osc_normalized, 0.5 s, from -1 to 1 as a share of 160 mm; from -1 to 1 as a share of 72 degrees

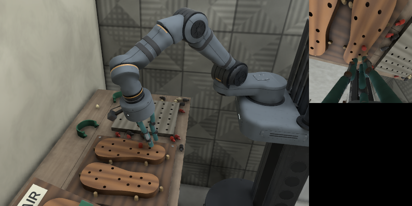R 471 258 63, -22 -16 -96, 89 -44 -13, 19. Camera 340 926 648, 15 -83 -54, -98 -17 0

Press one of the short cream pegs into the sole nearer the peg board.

[-0.015, -0.003, -0.064, 0.001, -0.007, 0.003, 0.78]
